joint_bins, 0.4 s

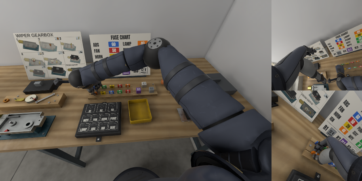R joints 99 -1 -114 77 66 -73 102, 605 60 40, 0 0 -100, 96 -27 0, 4, tips 15 37 124, 24 56 126, 6 56 125, -10 40 62, -21 40 56. L joints 135 7 -87 44 93 -98 37, 587 60 523, 0 0 -100, -100 0 0, 96, tips 15 12 123, 21 -106 124, 4 -106 125, -13 -107 122, -28 -104 102. Torso joints 657. Base. Head -20 47. Camera 125 -27 508, 64 -23 -73, -34 -94 0

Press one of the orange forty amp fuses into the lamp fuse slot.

138 131 137 139 134 117 128 0 128 128 128 128 128 128 128 128 128 128 129 125 127 129 125 128 128 128 128 128 128 128 255 128 128 128 128 128 128 128 128 128 128 128 128 128 128 128 128 128 128 128 128 128
